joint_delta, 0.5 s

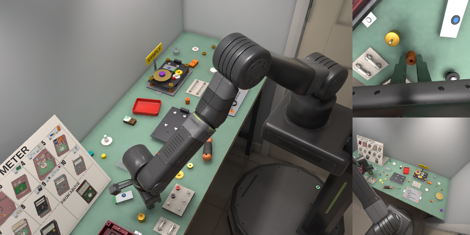R joints -72 65 60 0 55 6, 319 584 30, 0 0 -100, 92 -40 0, 17. Torso joints 492. Base. Camera -84 889 947, 45 -51 -73, -79 -61 -5

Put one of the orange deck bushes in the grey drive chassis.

R507425550500525492494 B500500500
